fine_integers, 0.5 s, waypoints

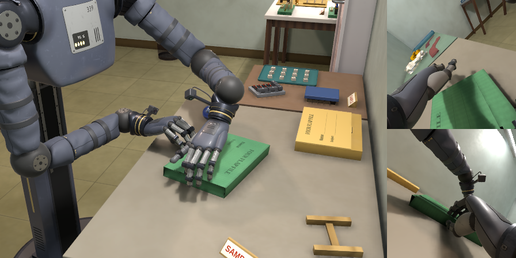R 375 100 784, 80 2 -60, 60 -3 80, 14, tips 15 37 122, 22 65 126, 3 67 126, -12 65 122, -27 58 109. L 474 -28 795, 0 -14 -99, -3 99 -14, 0, tips 65 -94 80, 23 -79 105, 5 -120 115, -15 -114 110, -35 -100 95. Base. Camera 925 -851 1392, -44 78 -45, 87 50 0
37535,10032,78442,16859,16539,8679,1400,1517,3721,12214,2171,6497,12627,349,6744,12615,-1243,6464,12228,-2749,5764,10931,47382,-2781,79454,-502,31316,-2222,0,6495,-9434,7974,2266,-7892,10485,454,-11996,11474,-1526,-11408,11001,-3537,-9974,9504,0,0,0

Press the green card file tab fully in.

37719,9776,77160,17061,16733,8444,7,1525,3671,12283,2082,5608,12436,389,6035,12473,-1232,6165,12167,-2747,5699,10925,47421,-2190,76176,-506,31349,-2248,0,6413,-9476,7971,2276,-7933,10467,450,-13222,11353,-1633,-12511,10809,-3731,-11008,9281,0,0,0
